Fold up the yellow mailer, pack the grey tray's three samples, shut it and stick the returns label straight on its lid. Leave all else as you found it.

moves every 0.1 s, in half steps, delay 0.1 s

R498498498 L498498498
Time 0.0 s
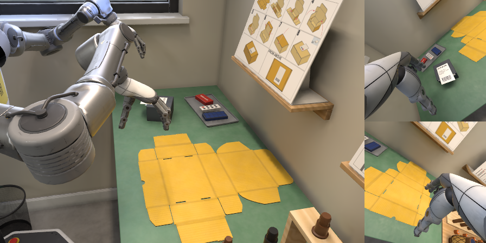C530 R476610434500600500599500510104t509490633i525612635m507613635r489613631e452565344 L445604566500600500401500490104t509510633i525388635m507387635r489387631e350600591

B499495505
B495483517
B491468532
B488456543
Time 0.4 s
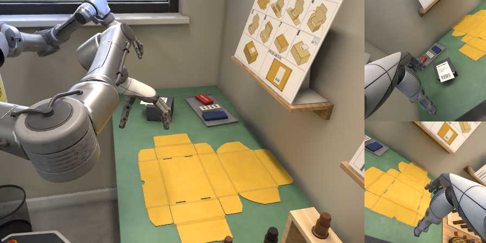C530 R476610435500600499599500513104t509490633i525612635m507613635r489613631e453564343 L440605566499600499401499487104t509510633i525388635m507387635r489387631e346600588

B487450548
B488450548
B490459541
B493472528
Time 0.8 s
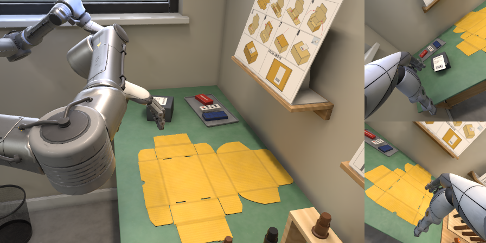C530 R472609431500600500597500525104t509490633i525612635m507613635r489613631e462564339 L421603557500600500403500475104t509510633i525388635m507387635r489387631e324600569

hold
hold
hold
hold
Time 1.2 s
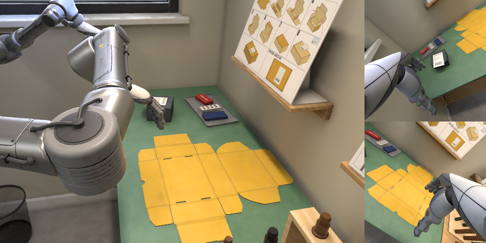C530 R472610432500600500595500530104t509490633i525612635m507613635r489613631e466565339 L415604555500600500405500470104t509510633i525388635m507387635r489387631e316600560

hold
L497494491
hold
hold
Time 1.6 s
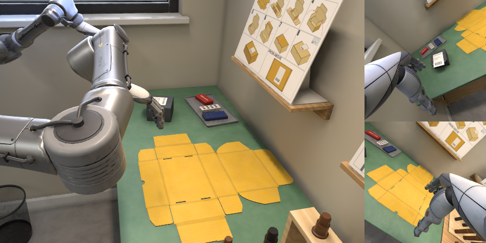C530 R471609432500600500595500530104t509490633i525612635m507613635r489613631e466564339 L415604555500600500405500470104t509510633i525388635m507387635r489387631e316600561

hold
R498492498 L498492498
R499478496e500482500 L499476496e504480501
R499464496e500466500 L499462496e502464500
